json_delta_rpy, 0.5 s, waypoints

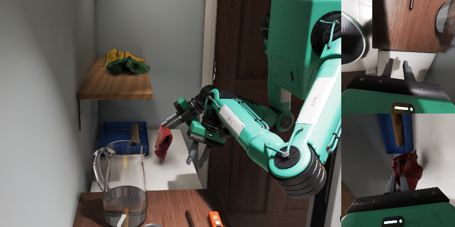R 509 -184 143, 82 0 -57, -57 -1 -82, 12. L 444 115 128, 35 0 -94, 94 0 35, 28. Base. Camera 639 1175 618, -10 -95 -30, -99 10 2

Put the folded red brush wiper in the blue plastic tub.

{"right": {"position": {"x": 60.4, "y": -183.4, "z": 23.5}, "rotation": {"roll": 0.2, "pitch": -0.9, "yaw": 0.1}, "grip": 0.08}, "left": {"position": {"x": 0.0, "y": -0.4, "z": 0.1}}, "base": {"forward": 0.0, "left": -0.1, "turn_left": 0.0}}
